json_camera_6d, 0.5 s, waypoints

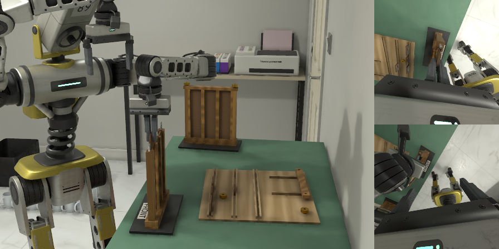R -213 -157 1418, 1 95 30, -81 19 -55, 110. L -103 36 1483, 2 95 30, -99 -2 11, 5. Base. Camera 762, -1 -95 -30
{"right": {"position": [-0.213, -0.157, 1.418], "rotation": [0.582, 0.236, -0.778, -0.813, 0.186, -0.552], "gripper": 0.110}, "left": {"position": [-0.103, 0.036, 1.483], "rotation": [-0.114, 0.303, -0.946, -0.993, -0.020, 0.113], "gripper": 0.005}, "base": [0.000, 0.000, 0.000]}

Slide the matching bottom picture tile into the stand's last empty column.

{"right": {"position": [-0.213, -0.157, 1.418], "rotation": [0.582, 0.236, -0.778, -0.813, 0.186, -0.552], "gripper": 0.110}, "left": {"position": [-0.103, 0.087, 1.499], "rotation": [-0.114, 0.301, -0.947, -0.993, -0.053, 0.103], "gripper": 0.021}, "base": [0.000, 0.000, -0.001]}
